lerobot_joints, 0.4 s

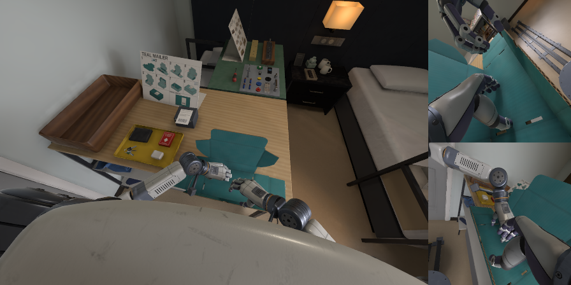R joints -22 38 -30 131 41 -40 -11, 267 -52 982, -1 37 -93, 64 71 27, 52, tips 15 13 124, 21 80 125, 4 81 125, -12 81 122, -28 84 109. L joints 1 26 -39 109 41 -59 -51, 357 45 897, 19 1 -98, -8 100 0, 80, tips 14 0 125, 19 -96 125, 4 -94 125, -12 -95 122, -27 -96 107. Torso joints 904. Base. Head 11 57. Camera 115 12 1602, 53 11 -84, 20 -98 0
{"right_j1.pos": -22.3, "right_j2.pos": 37.6, "right_j3.pos": -29.6, "right_j4.pos": 130.9, "right_j5.pos": 41.0, "right_j6.pos": -40.4, "right_j7.pos": -11.5, "right_grip.pos": 55, "right_thumb_x.pos": 14.8, "right_thumb_y.pos": 13.1, "right_thumb_z.pos": 124.3, "right_index_x.pos": 20.9, "right_index_y.pos": 80.2, "right_index_z.pos": 125.3, "right_middle_x.pos": 4.2, "right_middle_y.pos": 80.8, "right_middle_z.pos": 125.2, "right_ring_x.pos": -12.3, "right_ring_y.pos": 81.3, "right_ring_z.pos": 121.8, "right_little_x.pos": -27.7, "right_little_y.pos": 83.8, "right_little_z.pos": 109.1, "left_j1.pos": 0.9, "left_j2.pos": 26.1, "left_j3.pos": -39.3, "left_j4.pos": 109.3, "left_j5.pos": 40.8, "left_j6.pos": -59.2, "left_j7.pos": -51.0, "left_grip.pos": 84, "left_thumb_x.pos": 14.1, "left_thumb_y.pos": 0.2, "left_thumb_z.pos": 124.7, "left_index_x.pos": 18.9, "left_index_y.pos": -96.0, "left_index_z.pos": 124.9, "left_middle_x.pos": 4.0, "left_middle_y.pos": -94.0, "left_middle_z.pos": 125.3, "left_ring_x.pos": -12.3, "left_ring_y.pos": -95.4, "left_ring_z.pos": 121.6, "left_little_x.pos": -27.4, "left_little_y.pos": -95.6, "left_little_z.pos": 106.8, "t1.pos": 904.4, "forward.pos": 0.0, "left.pos": 0.0, "turn_left.pos": 0.0, "pan.pos": 11.4, "tilt.pos": 57.4}

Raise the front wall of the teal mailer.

{"right_j1.pos": -26.5, "right_j2.pos": 22.0, "right_j3.pos": -28.1, "right_j4.pos": 135.6, "right_j5.pos": 13.3, "right_j6.pos": -60.7, "right_j7.pos": 1.7, "right_grip.pos": 69, "right_thumb_x.pos": 14.7, "right_thumb_y.pos": 5.4, "right_thumb_z.pos": 124.2, "right_index_x.pos": 20.9, "right_index_y.pos": 88.2, "right_index_z.pos": 125.6, "right_middle_x.pos": 4.2, "right_middle_y.pos": 88.6, "right_middle_z.pos": 125.2, "right_ring_x.pos": -12.3, "right_ring_y.pos": 89.0, "right_ring_z.pos": 121.8, "right_little_x.pos": -27.8, "right_little_y.pos": 90.2, "right_little_z.pos": 108.6, "left_j1.pos": 0.9, "left_j2.pos": 26.2, "left_j3.pos": -39.7, "left_j4.pos": 106.5, "left_j5.pos": 42.0, "left_j6.pos": -57.6, "left_j7.pos": -53.2, "left_grip.pos": 82, "left_thumb_x.pos": 14.8, "left_thumb_y.pos": -0.3, "left_thumb_z.pos": 124.3, "left_index_x.pos": 21.4, "left_index_y.pos": -94.5, "left_index_z.pos": 125.5, "left_middle_x.pos": 4.0, "left_middle_y.pos": -94.2, "left_middle_z.pos": 125.3, "left_ring_x.pos": -12.2, "left_ring_y.pos": -95.6, "left_ring_z.pos": 121.6, "left_little_x.pos": -27.5, "left_little_y.pos": -95.7, "left_little_z.pos": 106.7, "t1.pos": 903.3, "forward.pos": 0.0, "left.pos": -0.2, "turn_left.pos": 0.0, "pan.pos": 11.4, "tilt.pos": 57.4}
